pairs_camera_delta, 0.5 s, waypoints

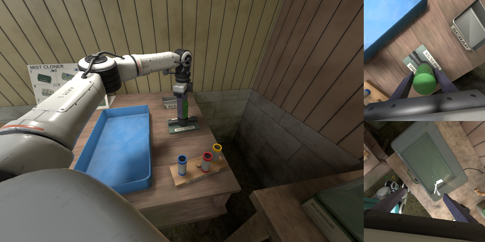R 466 167 12, 0 79 62, 82 36 -45, 128. L 4 -50 657, 0 78 62, 28 -60 75, 70. Base. Head 35 38. Camera 1322, 0 -79 -62

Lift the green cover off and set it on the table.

R: position x=+0 y=+1 z=+0 | L: rotation rx=+0.0 ry=-0.5 rz=-0.3 grip=-40 | base forward=+0 left=+0 turn_left=+0.0
